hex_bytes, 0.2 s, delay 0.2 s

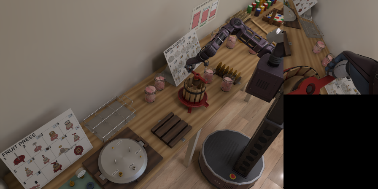R 320 1071 1193, 0 100 0, -97 0 26, 0, tips 14 37 104, 21 43 106, 5 43 106, -8 34 51, -18 34 47. Base. Camera 1331, 0 74 68, 100 0 0

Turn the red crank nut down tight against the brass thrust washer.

83380C7FF800800800FFF800800800800800800800800800800800800800800800800800800
